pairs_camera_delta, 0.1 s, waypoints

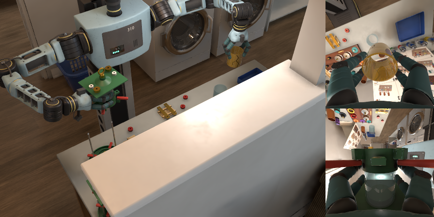R -229 -59 1436, 73 -29 62, -66 -53 53, 70, tips 19 -42 131, 19 44 131, -19 39 131, -19 -39 131. L 341 -260 1720, 0 71 70, 97 -18 18, 53, tips 19 35 131, 19 -35 131, -19 -35 131, -19 35 131. Base. Camera 1343, -2 -70 -71

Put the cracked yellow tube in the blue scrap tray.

R: position x=+0 y=+0 z=+0 rotation rx=+0.5 ry=+0.0 rz=-0.1 grip=-16 thumb thumb_x=-1 thumb_y=+13 thumb_z=-1 index index_x=+4 index_y=-21 index_z=-2 middle middle_x=+3 middle_y=-18 middle_z=-2 ring ring_x=+3 ring_y=+17 ring_z=-2 | L: position x=+71 y=+6 z=+77 rotation rx=+0.6 ry=-2.2 rz=-2.8 grip=-14 thumb thumb_x=-1 thumb_y=-15 thumb_z=-3 index index_x=+0 index_y=+26 index_z=-7 middle middle_x=+0 middle_y=+26 middle_z=-7 ring ring_x=+0 ring_y=-24 ring_z=-6 | base forward=+0 left=+0 turn_left=+0.0
